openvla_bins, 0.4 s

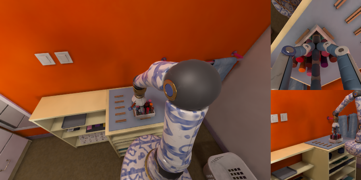R 24 131 691, 0 68 73, -41 -66 62, 5, tips 0 -11 146, 9 5 145, -9 5 145. Base. Camera 1551, 0 -68 -73

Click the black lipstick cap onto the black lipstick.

128 129 130 128 128 128 0 128 127 129 130 129 130 126 129 130 128 128 128
